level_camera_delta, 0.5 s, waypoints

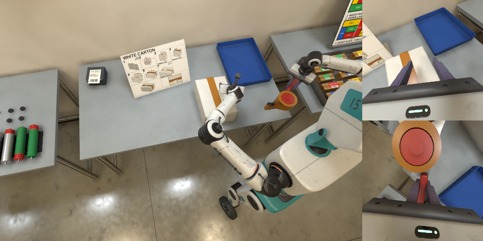R 668 1066 711, -2 100 -3, -75 0 66, 22. L 293 1067 737, 5 72 69, 100 2 -9, 70. Base. Camera 1264, 1 91 42, 100 -1 0

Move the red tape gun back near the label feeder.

R499497497499500501478 L500498496501499500500 B400489623
